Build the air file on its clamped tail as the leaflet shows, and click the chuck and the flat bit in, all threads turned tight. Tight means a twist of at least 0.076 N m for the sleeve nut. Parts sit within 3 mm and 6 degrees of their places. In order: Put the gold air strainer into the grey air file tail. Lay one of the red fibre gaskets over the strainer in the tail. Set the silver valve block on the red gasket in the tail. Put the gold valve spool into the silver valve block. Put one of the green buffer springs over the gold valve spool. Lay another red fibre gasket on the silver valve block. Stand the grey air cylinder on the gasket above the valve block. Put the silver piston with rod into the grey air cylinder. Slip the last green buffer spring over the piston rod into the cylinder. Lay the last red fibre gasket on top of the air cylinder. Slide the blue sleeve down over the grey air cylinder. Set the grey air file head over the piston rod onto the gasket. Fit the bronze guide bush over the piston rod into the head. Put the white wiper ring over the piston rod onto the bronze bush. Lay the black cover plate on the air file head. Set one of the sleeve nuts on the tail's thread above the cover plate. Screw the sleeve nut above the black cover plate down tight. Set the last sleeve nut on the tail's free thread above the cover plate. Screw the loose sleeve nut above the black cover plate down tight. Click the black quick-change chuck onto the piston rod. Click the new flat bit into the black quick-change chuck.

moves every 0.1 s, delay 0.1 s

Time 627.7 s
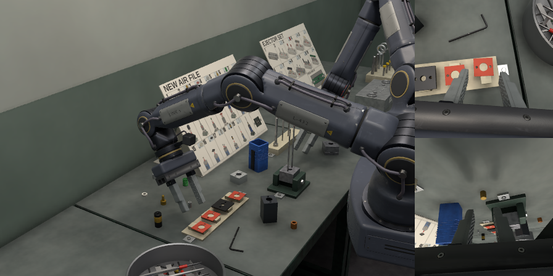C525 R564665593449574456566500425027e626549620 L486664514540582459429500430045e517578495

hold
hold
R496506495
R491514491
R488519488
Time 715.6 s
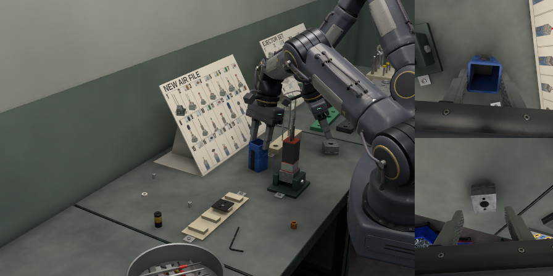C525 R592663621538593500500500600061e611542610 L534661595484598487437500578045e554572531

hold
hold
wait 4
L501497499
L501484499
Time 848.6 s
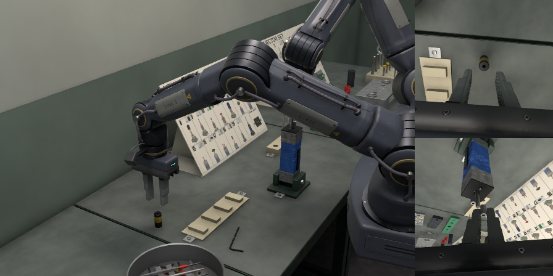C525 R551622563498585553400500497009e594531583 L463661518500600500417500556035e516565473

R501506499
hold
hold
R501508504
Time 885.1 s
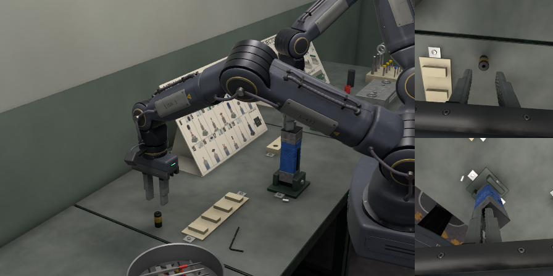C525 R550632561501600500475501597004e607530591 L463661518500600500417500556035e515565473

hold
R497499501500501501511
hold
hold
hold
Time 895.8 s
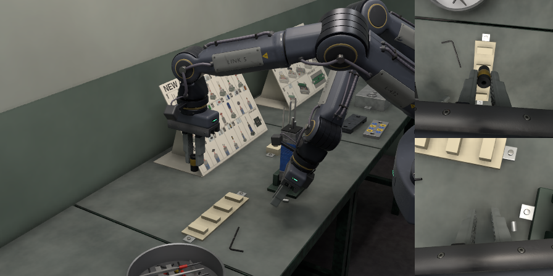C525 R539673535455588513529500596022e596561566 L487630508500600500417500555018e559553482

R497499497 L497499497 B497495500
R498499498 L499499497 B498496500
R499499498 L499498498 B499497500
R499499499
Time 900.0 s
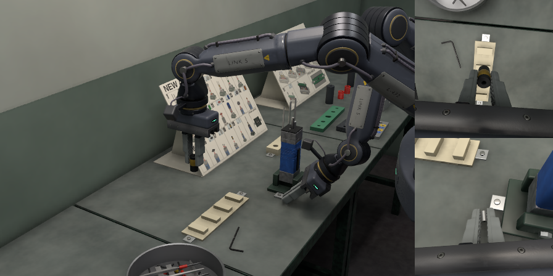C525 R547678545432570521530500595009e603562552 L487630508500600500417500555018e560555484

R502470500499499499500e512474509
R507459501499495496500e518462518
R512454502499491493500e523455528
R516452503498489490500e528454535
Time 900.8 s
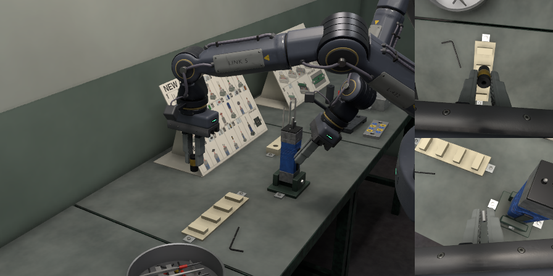C525 R555646545443582504508501600009e621533574 L487630508500600500417500555018e560555484

R516457504501487488500
R514463503501486487500
R511470503502485488500
R507479503503486488500
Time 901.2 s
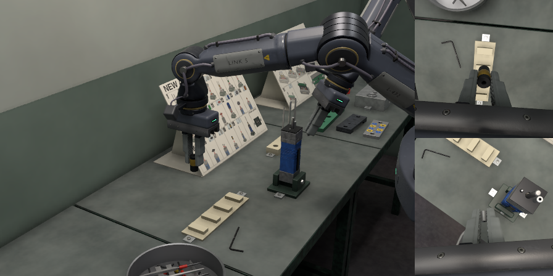C525 R561627546458591494487500599009e628528597 L487630508500600500417500555018e560555484

R505487503503486488500
R502494503504485489500
R500498504504485489500
R499500504505486489500
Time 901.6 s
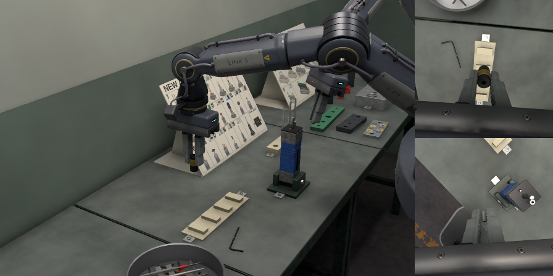C525 R563621547477597491466500594009e626532605 L487630508500600500417500555018e560555484

R499500505506486490500
R499500504506486491500
R498500505507486491500
R498500505508486491500
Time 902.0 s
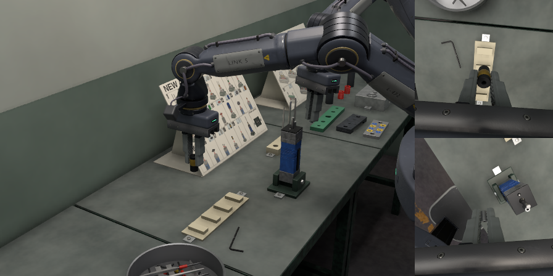C525 R562621549494600496447501584009e618537605 L487630508500600500417500555018e560555484

R498499505508486491500
R498499505508486492500
R498499506509486493500
R498499506509486493500
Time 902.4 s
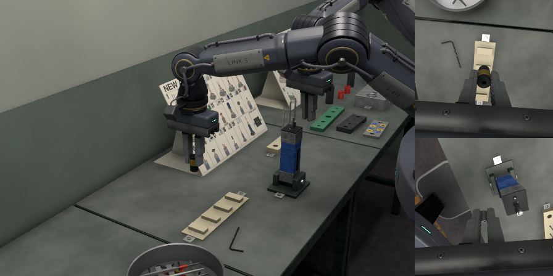C525 R561621551508599507430501571009e611542600 L487630508500600500417500555018e560555484

R497499506510486493500
R496499507510486494500
R496499507510486495500
R496498506510486495500
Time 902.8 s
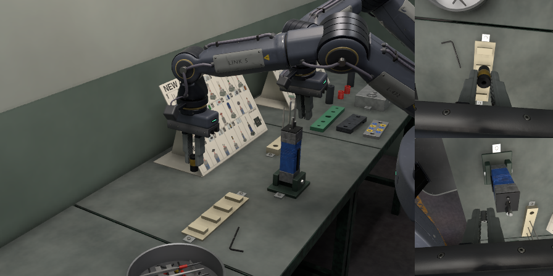C525 R559621554516596524416500554009e606547593 L487630508500600500417500555018e561555484

R496498506511486495500
R496498507511486496500
R495498507511486497500
R495498506512486498500
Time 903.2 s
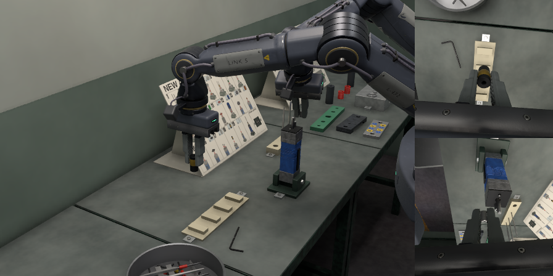C525 R557620556516589542407501535009e603550585 L487630508500600500417500555018e561555484

R495498506512486498500
R495498506511486499500
R494498506511486499500
R494504505511487500500
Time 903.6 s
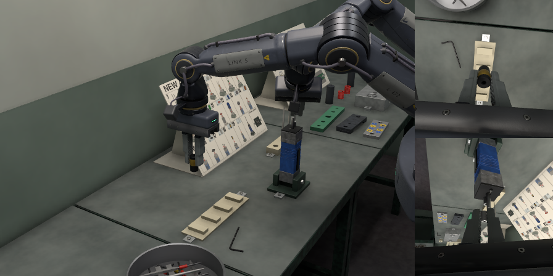C525 R554620559509580559401500515009e602552578 L487630508500600500417500555018e561555484

R495511504510488500500
R497519503506493500500
R500524502
R501518501
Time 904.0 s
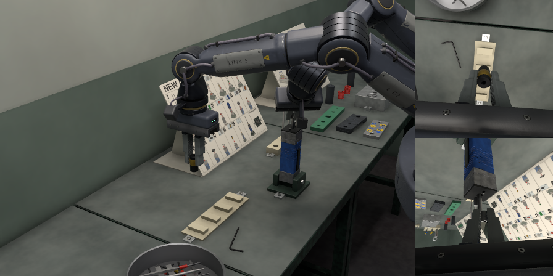C525 R551624561499571570400501498009e601554574 L487630508500600500417500555018e560555484

hold
R502500500
hold
hold
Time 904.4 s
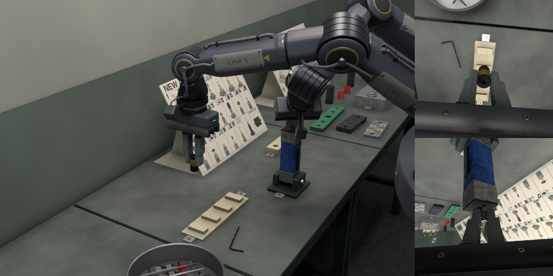C525 R551629561499571570400500498009e600556573 L487630508500600500417500555018e561555484

R501500501499495501500
R501501501500489501500
R502501500500488500500
R502501500500490500500
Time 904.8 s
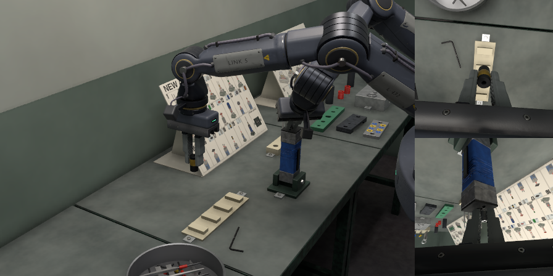C525 R551630561491571570401500488009e601554575 L487630508500600500417500555018e561555484

R501503501500494500500
R501504501500499500500
R502503501500508500500
R501502501499515500500
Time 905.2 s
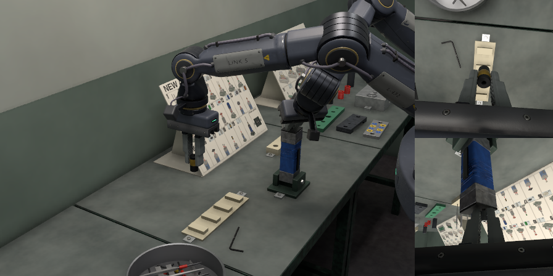C525 R551631561488571569402500483009e601553575 L487630508500600500417500555018e560555484

R501502501499518500500
R501502501500519500500
R501502501500519500500
R501502501499518500500e494515489
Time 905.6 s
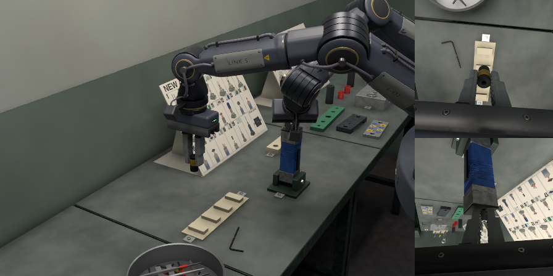C525 R551631561507571570400500510009e598558572 L487630508500600500417500555018e560555484

R501502501499519500500
R501502501499518500500e496514487
R501501501499518500500
R501502501500518500500
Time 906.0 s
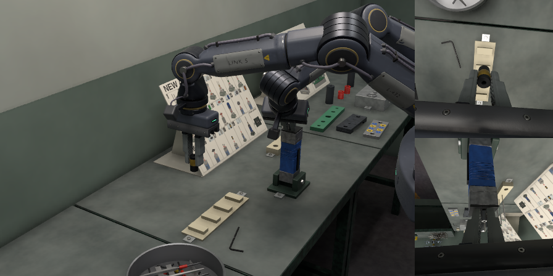C525 R551631561527571565407500537009e596564567 L487630508500600500417500555018e560555484

R501502501500515500500e495516492
R501502501500512500500e502509486
R502502502500510501500e504505480
R502502501500509501500e507507475
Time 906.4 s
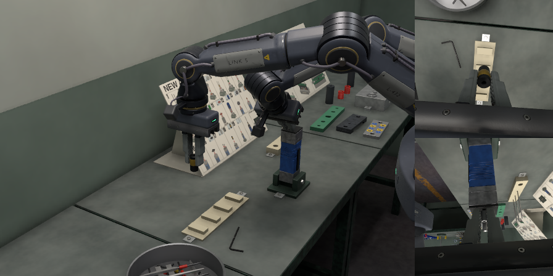C525 R551631561540571558417501556008e595570563 L487630508500600500417500555018e560555484

R501500501e507507477
R501497501499501501500e505502485
Re503500493
hold
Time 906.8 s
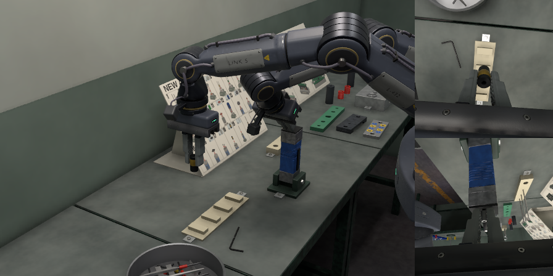C525 R551631561543572555421501561008e598571554 L487630508500600500417500555018e561555484

R501497501501500500500
hold
hold
R501498501
R501499501501500500510
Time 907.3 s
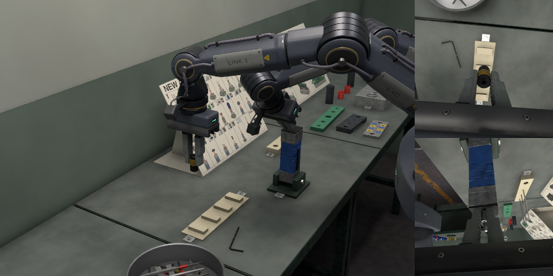C525 R551631561543572555421500562008e598571554 L487630508500600500417500555018e561555484

R501499501500500500506
R501499501500500500500
hold
R502500500499500501500
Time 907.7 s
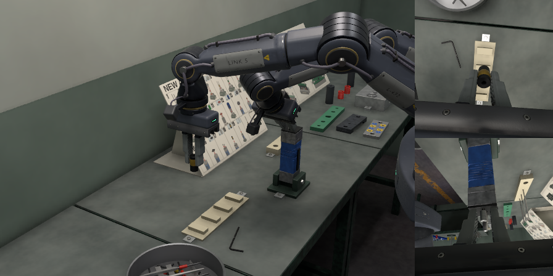C525 R550631561544571555421500562018e598571554 L487630508500600500417500555018e561555484

R502500500494500504500
R502501501489500508500
R502501501487500510500
R502501500486500510500
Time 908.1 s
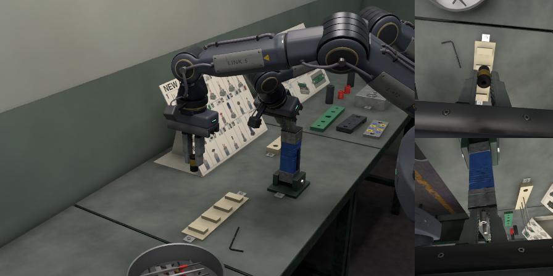C525 R550631561537580547421500562014e600564556 L487630508500600500417500555018e561555484

R501501500486500511500
R500501500486500511500
R501501500486500510500
R501500499486500510500
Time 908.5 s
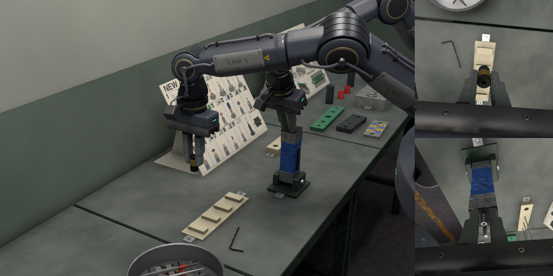C525 R550632561522593529421500562014e607550564 L487630508500600500417500555018e560555484

R501500499486500510500
R501499500486500510500
R501499500486501510500
R501499500487498509500
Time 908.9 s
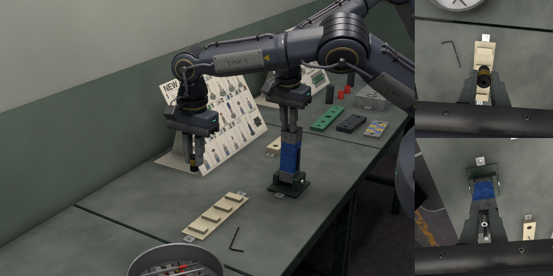C525 R550633560507599509421500562014e613540573 L487630508500600500417500555018e560555484

R501499500492487505500
R502499500497475502500
R503499500500470500500
R503499500500469500500
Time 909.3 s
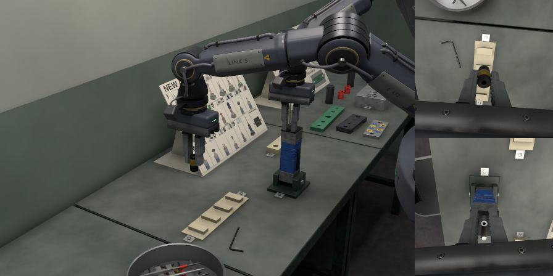C525 R550632560500600500409500540014e616536581 L487630508500600500417500555018e560555484

R503499500500469500500
R503500501500470500500e498501506
R503499501500470501500
R503499501500471501485
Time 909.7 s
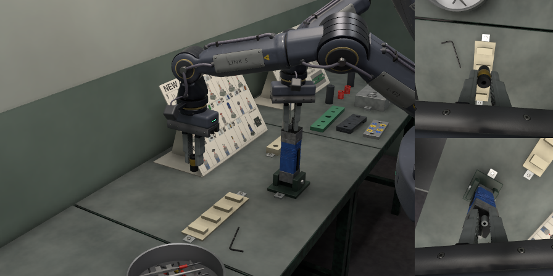C525 R551633560500600500400500494014e616536585 L487630508500600500417500555018e560555484

R503499501500480500500
R502499500500495500500
R500499500500522500500
R499500501500546499500
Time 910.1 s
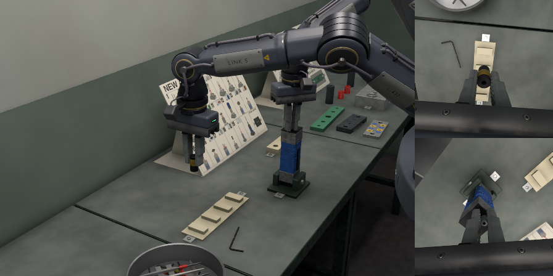C525 R551632560500600500403500476009e615537588 L487630508500600500417500555018e560555484

R499500501500557500500
R498500502500559500500
R499500502500558500500
R499500503500560500500e503501479
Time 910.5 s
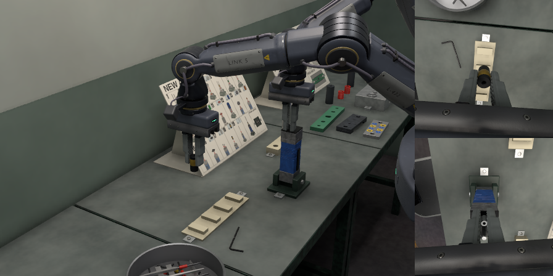C525 R550632560500600500418500558009e616536581 L487630508500600500417500555018e561555484

R499500504500558500500
R500500504500555500510
R500500503500537500505
R501500502500511500500
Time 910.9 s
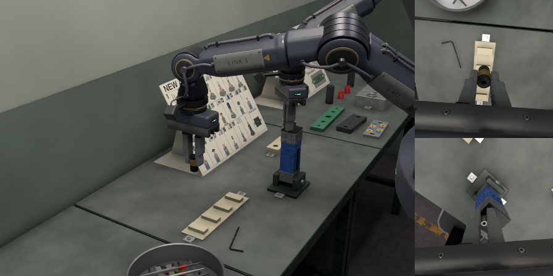C525 R549632561500600500487500599010e618536573 L487630507500600500417500555018e560555484

R502499500500479500500
R502499498500454500500
R503499498500444500500e495501515
R504499498500441500500
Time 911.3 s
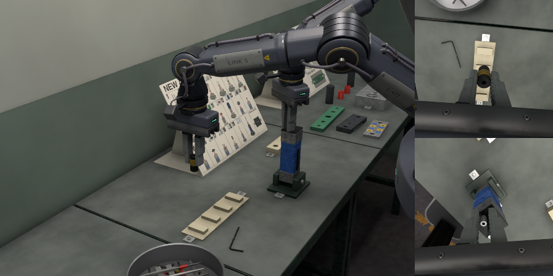C525 R550633561500600500449500586014e617536575 L487630508500600500417500555018e560555484

R504499498500440501500
R504499499500441501500
R505499500500442500500
R505499501500446500486
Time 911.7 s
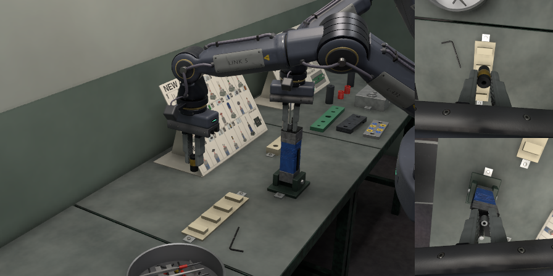C525 R551633560500600500401500513014e616536583 L487630508500600500417500555018e560555484

R503499501500465500500
R501499500500490500500
R500500500500521500500
R500500500500546500500e503498483
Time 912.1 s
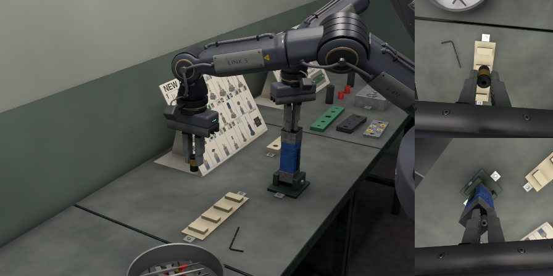C525 R551632560500600500403500477009e615537588 L487630508500600500417500555018e560555484

R499500501500557500500
R498500501500558500500
R498500502500559500500
R499500503500559500500
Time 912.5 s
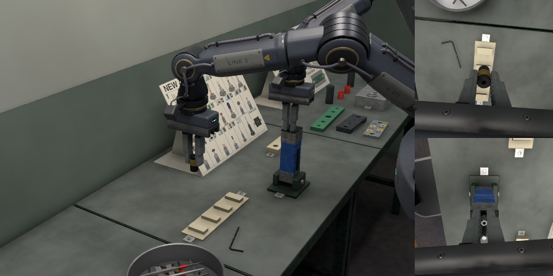C525 R550632560500600500418500557008e616536581 L487630508500600500417500555018e561555484

R499500504500559500500e503501479
R499500504500554500510
R500499503500537500505
R500499502500511500500
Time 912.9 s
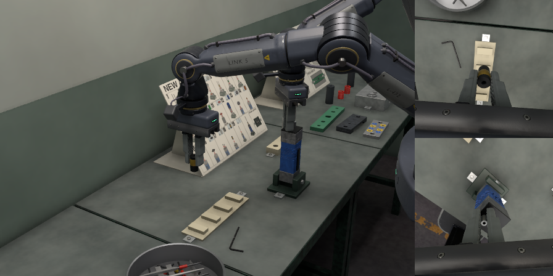C525 R550632561500600500486500599008e618536573 L487630507500600500417500555018e560555484

R501499500500479500500
R503500498500454500500
R503499498500444501500
R503499498500441501500
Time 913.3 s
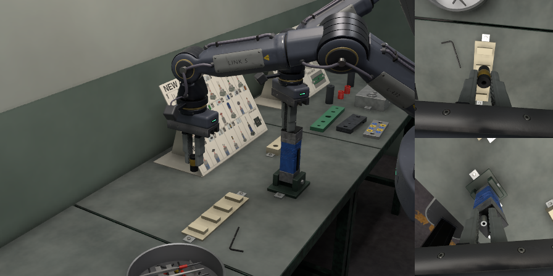C525 R550633561500600500450500586013e617536575 L487630508500600500417500555018e560555484

R504499499500440500500e496501517
R505499499500442500500e496502516
R505499499500441500500e496502518
R504500501500445501486e496503517
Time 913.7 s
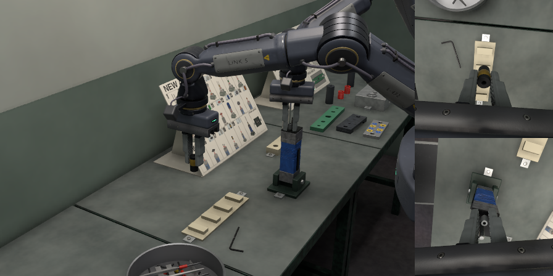C525 R551632560500600500401500514013e616536583 L487630508500600500417500555018e560555484

R503500501500464501500
R502499501500485500500
hold
hold
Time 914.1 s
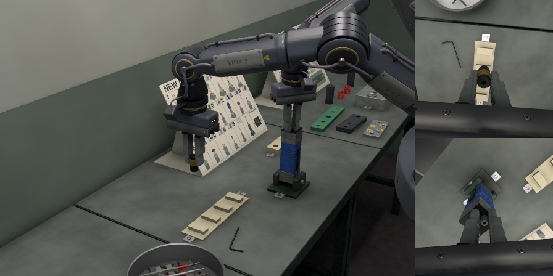C525 R551632560500600500405500469009e615537588 L487630508500600500417500555018e560555484

hold
hold
hold
R501500500500525500500
R499500500500549500500
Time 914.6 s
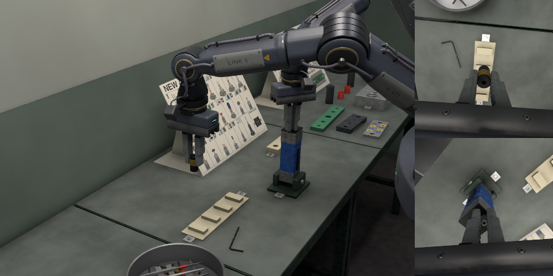C525 R551632560500600500403500474008e615537588 L487630508500600500417500555018e561555484

R499500501500557499500
R498500501500558500500
R498500502500559500500
R499500503500559500500e503500479
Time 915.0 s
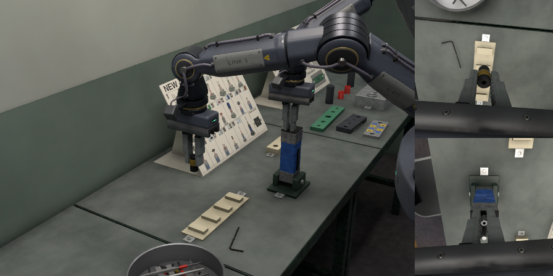C525 R550632560500600500418500557008e616536581 L487630508500600500417500555018e560555484

R499499503500559500500
R499499504500556500510
R500499503500536500505
R500499502500511500500
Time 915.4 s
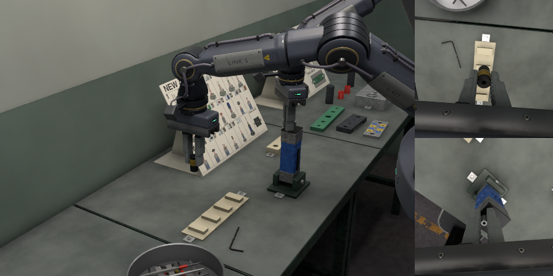C525 R550632561500600499487501599008e618536573 L487630507500600500417500555018e560555484

R501499500500479500500
R502500498500454501500
R503499498500442501500
R504499498500440500500e496501516
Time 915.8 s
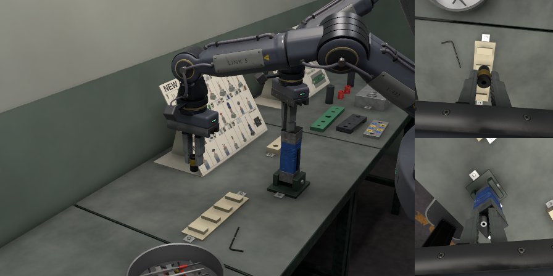C525 R549633561500600499449500586013e617536575 L487630508500600500417500555018e560555484

R505499499500441500500
R505499499500441501500
R504499500500442501500
R504499500500445500486
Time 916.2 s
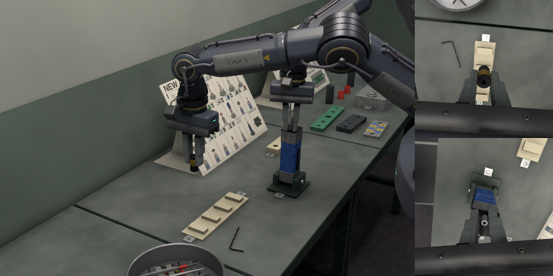C525 R551632560500600500401500514013e616536583 L487630508500600500417500555018e560555484

R503499501500464500500
R502499501500489500500
R501500500500521500500
R499500500500546500500
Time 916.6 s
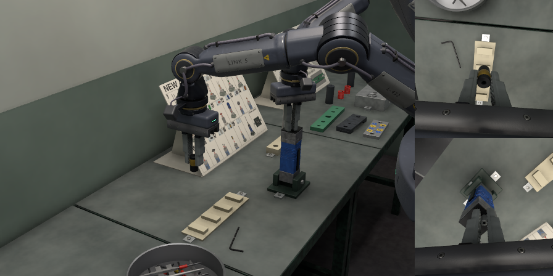C525 R551632560500600500403500476009e615537588 L487630508500600500417500555018e560555484

R499500500500557500500e503499479
R498500501500558500500
R498500502500558500500
R498500503500560500500
